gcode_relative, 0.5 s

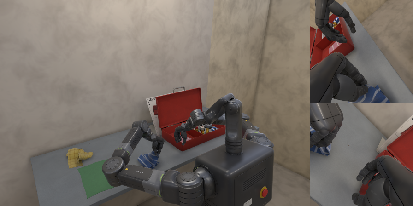R 483 -111 112, 0 0 -100, 99 15 0, 27, tips 15 26 124, 21 67 126, 4 67 125, -13 68 122, -28 69 109. L 502 45 81, 0 0 -100, 0 100 0, 0, tips 12 -36 125, 17 -49 125, 4 -50 126, -13 -47 122, -27 -49 109. Base. Camera -382 650 782, 78 -52 -34, -56 -83 -1

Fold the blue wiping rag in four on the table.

T1 G91 G1 X2.1 Y14.2 Z-1.2 A-0.4 B-0.2 C4.4 S26.6
T2 G91 G1 X0.9 Y22.2 Z14.2 A-0.1 B0.0 C4.9 S0.0
